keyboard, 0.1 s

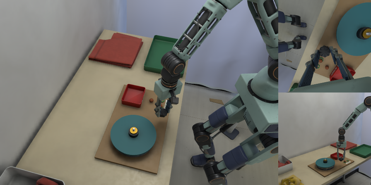R 146 796 599, 0 100 0, -89 0 -47, 40. Base. Camera 900, 4 75 66, 100 -5 0

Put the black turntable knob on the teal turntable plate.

> a1 r5 s1 q4 x12
